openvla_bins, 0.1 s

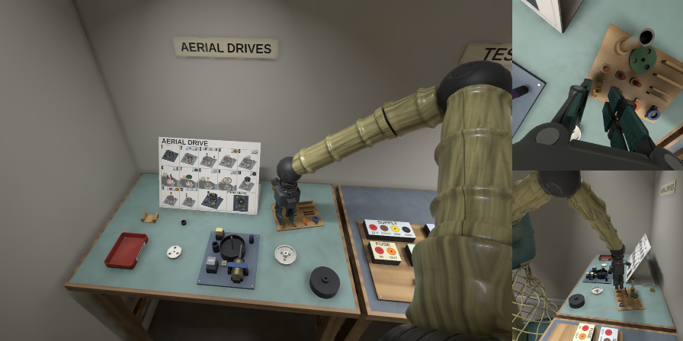R 110 176 972, 0 77 63, 96 -17 21, 30. Base. Head -28 39. Camera 1633, 0 -77 -64

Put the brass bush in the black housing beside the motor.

128 130 130 128 128 128 69 128 128 128 128 128
